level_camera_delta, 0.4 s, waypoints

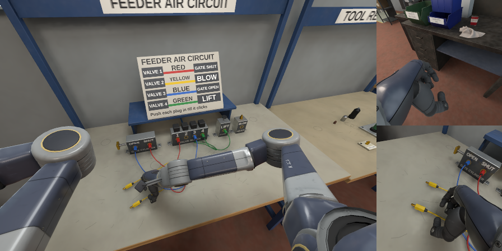R -157 575 285, -26 93 -25, -59 5 81, 14, tips 17 26 106, 17 68 108, 6 43 74, -10 41 66, -21 39 59. L -663 361 7, -47 87 17, 35 0 94, 15, tips 17 -26 106, 17 -68 107, 7 -44 74, -10 -41 66, -21 -39 59. Base. Camera 602, 0 63 78, 100 0 0

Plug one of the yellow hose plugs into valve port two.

R481511490500501500501t500500500i499500500m500500500r500500500l499500500 L500500500500500500501t500501501i500501500m500500500r500500500l500500500 B500500500
